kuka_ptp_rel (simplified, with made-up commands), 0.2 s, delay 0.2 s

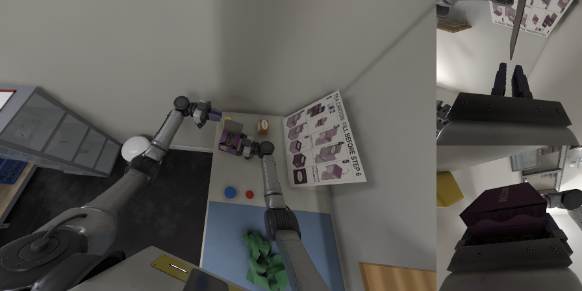R joints 28 -3 -20 53 92 -73 82, 539 61 91, -2 99 -12, -100 -2 0, 85. L joints 30 18 -13 70 111 -83 98, 579 148 230, 3 -100 0, 100 3 -1, 14. Torso joints 433. Head 20 66. Camera 216 20 779, 38 14 -92, 34 -94 0

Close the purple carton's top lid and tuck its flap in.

R: PTP_REL {A1 -0.04, A2 0.07, A3 0.01, A4 0.09, A5 0.00, A6 -0.04, A7 0.05}
R: GRIP(82.2)
L: PTP_REL {A1 -0.05, A2 -1.29, A3 -0.77, A4 0.45, A5 -0.93, A6 1.33, A7 0.25}
